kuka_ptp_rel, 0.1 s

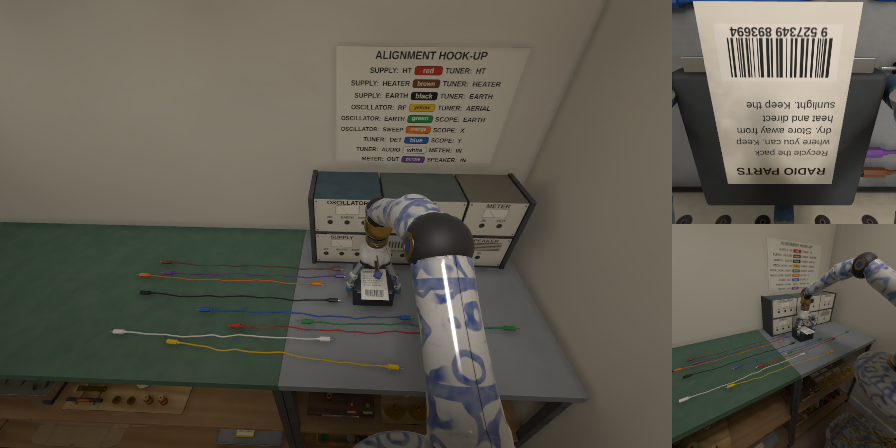R joints -2 52 7 72 -6 56 -50, 635 56 65, 0 0 -100, 51 86 1, 142, tips 0 -83 146, 69 40 147, -67 39 147. Torso joints 531. Base. Head 1 39. Camera 26 153 767, 78 2 -63, 2 -100 0

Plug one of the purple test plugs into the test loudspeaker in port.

GRIP(136.5)
SET_thumb({thumb_x 0.0, thumb_y -2.2, thumb_z -0.9})
SET_index({index_x -2.8, index_y -1.2, index_z 0.4})
SET_middle({middle_x 2.6, middle_y -1.4, middle_z -0.1})
